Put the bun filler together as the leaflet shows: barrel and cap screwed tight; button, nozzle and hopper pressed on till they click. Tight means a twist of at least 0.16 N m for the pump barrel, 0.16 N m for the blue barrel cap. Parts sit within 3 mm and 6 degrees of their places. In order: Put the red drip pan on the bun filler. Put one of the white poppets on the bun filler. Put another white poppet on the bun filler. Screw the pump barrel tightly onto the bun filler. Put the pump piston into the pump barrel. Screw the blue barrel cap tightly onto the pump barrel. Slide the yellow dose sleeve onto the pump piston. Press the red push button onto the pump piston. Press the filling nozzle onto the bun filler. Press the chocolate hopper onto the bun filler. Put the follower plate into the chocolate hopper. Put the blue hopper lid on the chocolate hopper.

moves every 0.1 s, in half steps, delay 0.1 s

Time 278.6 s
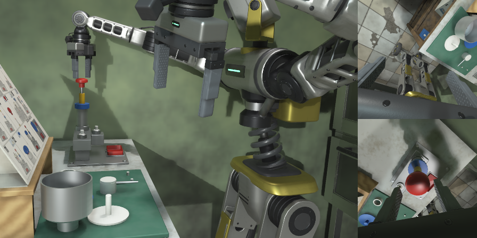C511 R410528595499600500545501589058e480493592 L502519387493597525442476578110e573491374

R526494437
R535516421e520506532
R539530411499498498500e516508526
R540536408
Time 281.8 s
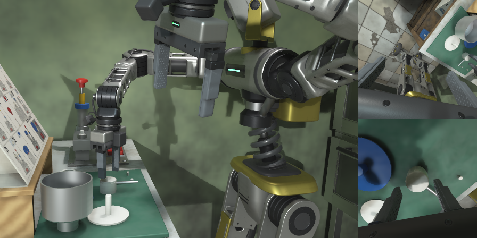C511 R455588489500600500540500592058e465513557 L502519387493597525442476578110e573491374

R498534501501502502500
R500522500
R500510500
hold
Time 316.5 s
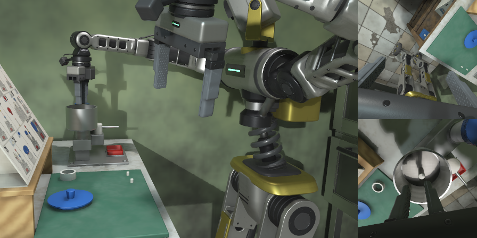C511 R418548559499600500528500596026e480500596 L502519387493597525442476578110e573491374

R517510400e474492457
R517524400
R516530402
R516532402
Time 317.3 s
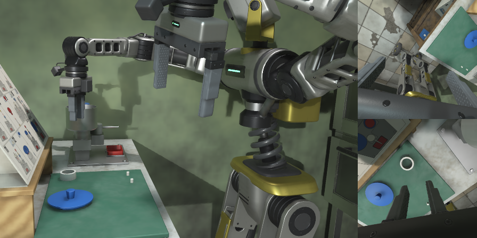C511 R425556517500600500528500596032e469499574 L502519387493597525442476578110e573491374

R516536402
R518538404
R516540405e494516419
R515546408498500501503
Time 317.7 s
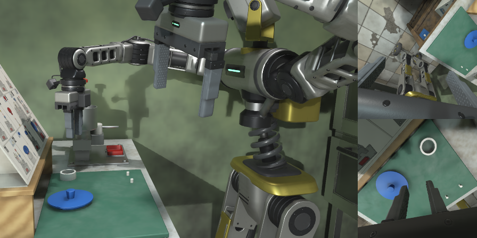C511 R429564495500600500528499596032e466503557 L502519387493597525442476578110e573491374

R514554414
R512560420
R511562436
R509562454
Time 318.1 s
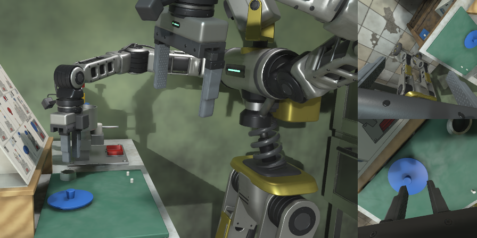C511 R432576476500600500528500596035e466510538 L502519387493597525442476578110e573491374

R503550476
R501532492
R499514498
R498504501
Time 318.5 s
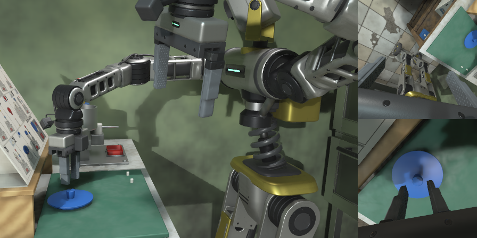C511 R434587469500600500528500596035e468517531 L502519387493597525442476578110e573491374

R500500500
hold
R500500500
R500508500
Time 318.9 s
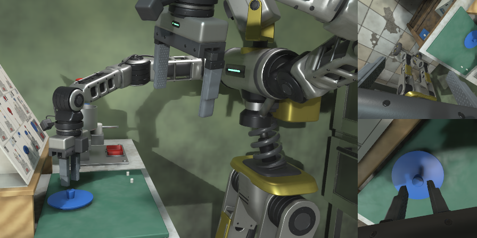C511 R434587469500600500528500596035e468517531 L502519387493597525442476578110e573491374

R501518502
R501530502502500499500
R498538501
R500534500e505512489
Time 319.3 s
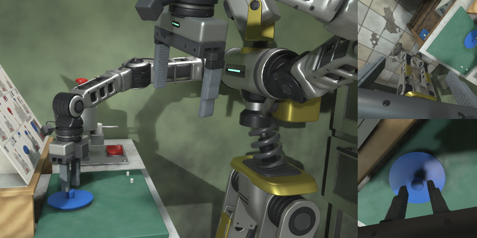C511 R434592469500600500528499596035e469519530 L502519387493597525442476578110e573491374

R502522499
R500510500
hold
hold
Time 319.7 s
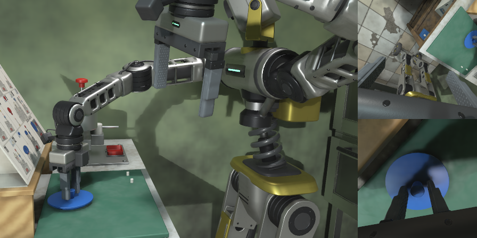C511 R434597469500600500528499596035e470522528 L502519387493597525442476578110e573491374

R500498500501500502474
hold
R500500500500500500500
hold
hold
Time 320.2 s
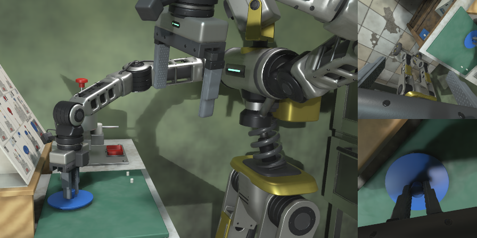C511 R434597469500600501528499596022e470522528 L502519387493597525442476578110e573491374

hold
R503488500
R506474501
R504450502
R503428505
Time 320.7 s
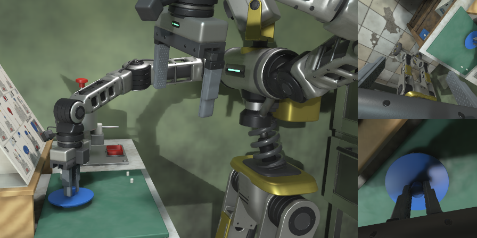C511 R434594470500600501528499596022e469520530 L502519387493597525442476578110e573491374

R500408510
R497400520e493442527
R493402535e495438541
R492410550
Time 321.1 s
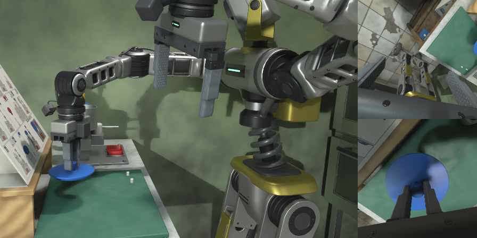C511 R434575472500600500528500596022e467509535 L502519387493597525442476578110e573491374

R489420564
R486430576
R483442586
R480454593
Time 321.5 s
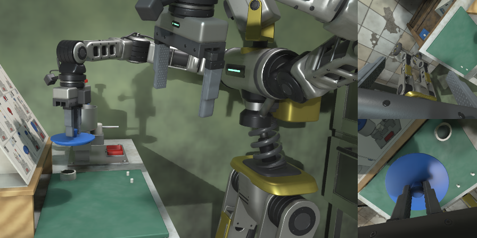C511 R432559483500600500528500596022e466499549 L502519387493597525442476578110e573491374

R480464596e510482576
R480472600e513484574
R480478600e517492572
R479480601e519496568
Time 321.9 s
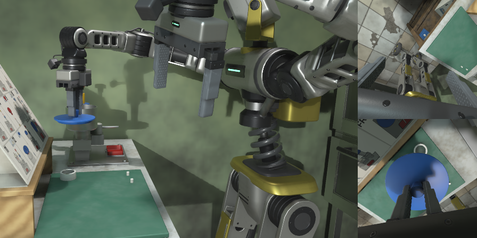C511 R427549507500600500528500596022e468495566 L502519387493597525442476578110e573491374

R480480603e521496564
R480482603
R480482603
R479482601
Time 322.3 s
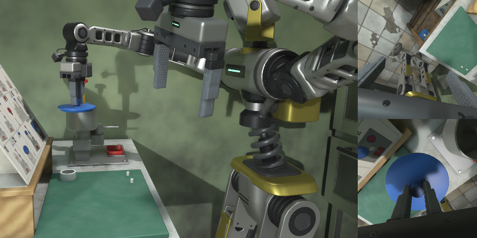C511 R423544530500600500528500596022e473495581 L502519387493597525442476578110e573491374

R480486603
R479490601e522500538
R482498592
R484506578
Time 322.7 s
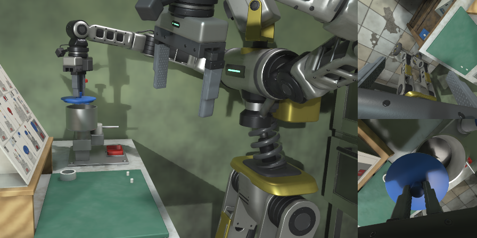C511 R418541552500600500528500596022e478496591 L502519387493597525442476578110e573491374

R490516551
R494516526
R499510508
hold
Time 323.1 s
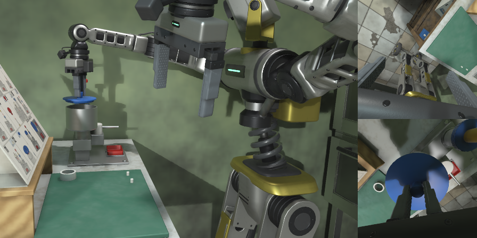C511 R416544564500600501528499596022e480498595 L502519387493597525442476578110e573491374

R500500500
hold
R500502500
R505508497
R509514496
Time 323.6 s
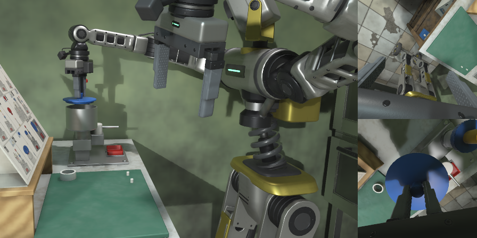C511 R416544565500600501528499596022e480498595 L502519387493597525442476578110e573491374

R509518499
R506520501
R500520500
R500516500
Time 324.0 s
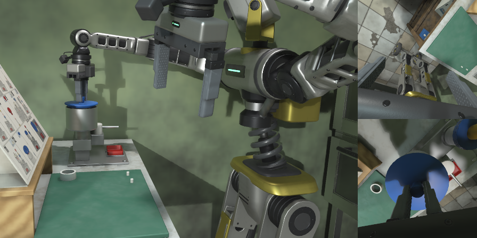C511 R417548564500600501528499596022e481500597 L502519387493597525442476578110e573491374

R500508500
R500502500
hold
hold
R500502500500500500512
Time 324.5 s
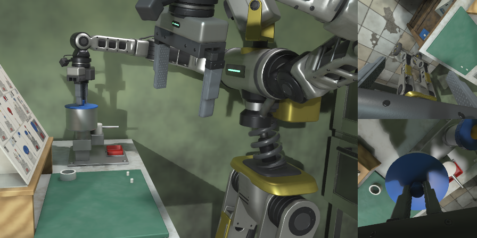C511 R417550564500600501528499596022e481501597 L502519387493597525442476578110e573491374

hold
hold
hold
R500494500
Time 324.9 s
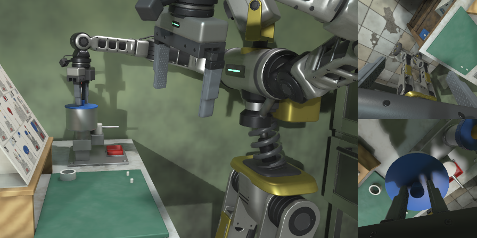C511 R417551564500600501528499596034e481501597 L502519387493597525442476578110e573491374

R500484500
R505470497
R515454490
R533450477e509476506
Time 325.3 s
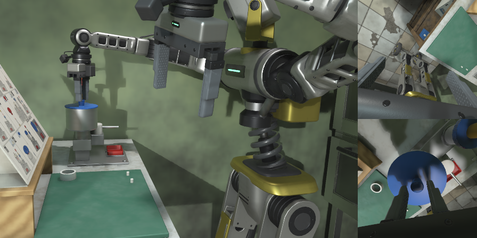C511 R418546564500600501528499596034e481500597 L502519387493597525442476578110e573491374

R557458462
R573472451
R579482446
R581490445
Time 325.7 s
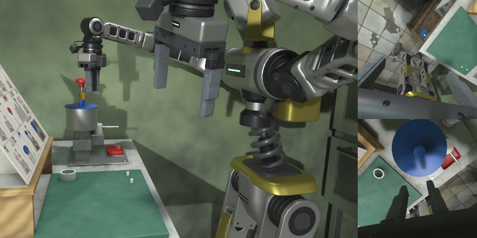C511 R431538555499600501528499596034e484496600 L502519387493597525442476578110e573491374

R583496444
R584500445e508490504
R583500444
R583502444
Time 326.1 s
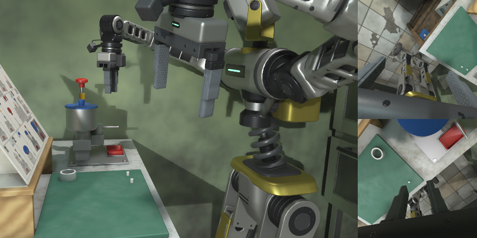C511 R449537543499600501528499596034e487495602 L502519387493597525442476578110e573491374

R583504444
R576508448
R568510454
R550512464
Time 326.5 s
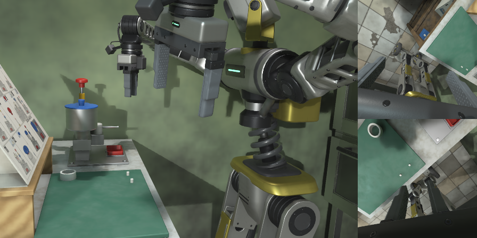C511 R466538531499600501528499596034e486493600 L502519387493597525442476578110e573491374

R529514479
R513512491
hold
R502502499
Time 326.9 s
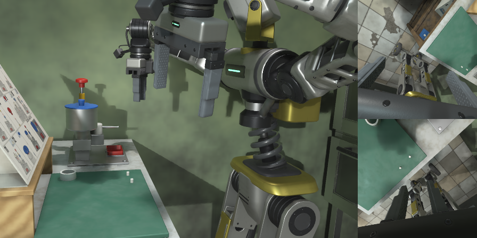C511 R472540527500600501528499596034e484492598 L502519387493597525442476578110e573491374

hold
hold
hold
hold
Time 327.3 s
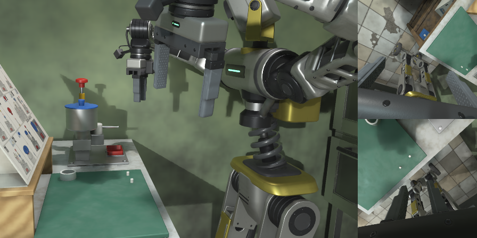C511 R472540527500600501528499596034e484492598 L502519387493597525442476578110e573491374

hold
hold
hold
hold
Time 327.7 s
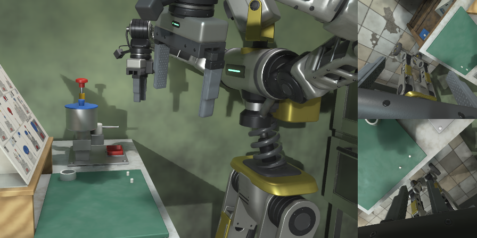C511 R472540527500600501528499596034e484492598 L502519387493597525442476578110e573491374

done
